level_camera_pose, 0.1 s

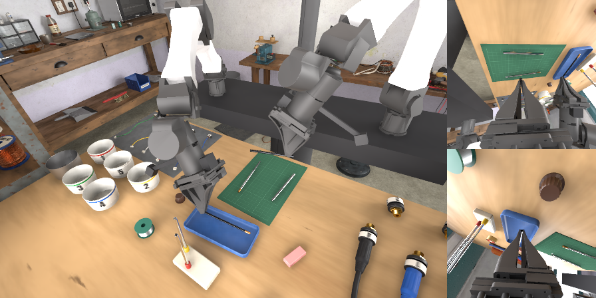R -94 443 342, 35 82 -46, 48 27 84, 4. L 123 378 441, -51 86 6, -40 -17 -90, 5. Camera 474, -6 62 78, 100 10 0
R476611336535582454548527584004 L531594360449586506460483410005

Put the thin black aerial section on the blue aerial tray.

R476613336535582454548527584019 L531594360449586506460483410000
